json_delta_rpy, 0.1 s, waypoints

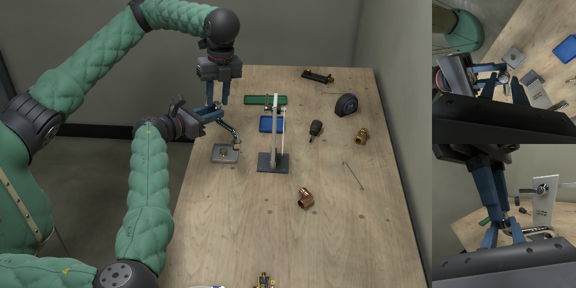R 534 457 168, 54 83 -13, 84 -54 2, 26. L 538 464 199, -7 -12 -99, 78 61 -13, 31. Base. Camera 919 -499 874, -30 72 -62, 94 34 -5

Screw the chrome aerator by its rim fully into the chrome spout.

{"right": {"position": {"x": 1.0, "y": -0.4, "z": 0.1}, "rotation": {"roll": -0.5, "pitch": 0.1, "yaw": 0.1}, "grip": 0.01}, "left": {"position": {"x": -0.6, "y": 0.2, "z": 0.3}, "rotation": {"roll": 0.0, "pitch": 0.1, "yaw": 2.0}}, "base": {"forward": -0.1, "left": 0.6, "turn_left": 0.0}}
